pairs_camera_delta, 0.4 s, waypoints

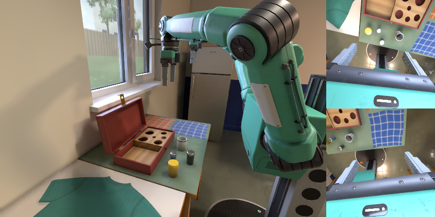R 192 -301 994, -2 95 31, 29 -29 91, 110. L 26 -119 671, -2 95 31, 29 -30 91, 110. Base. Camera 516, 2 -95 -31

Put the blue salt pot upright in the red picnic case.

R: position x=+2 y=-1 z=+0 rotation rx=+0.0 ry=-0.1 rz=+0.2 | L: position x=+2 y=-1 z=+0 rotation rx=+0.0 ry=+0.0 rz=+0.2 | base forward=+25 left=+19 turn_left=-2.6
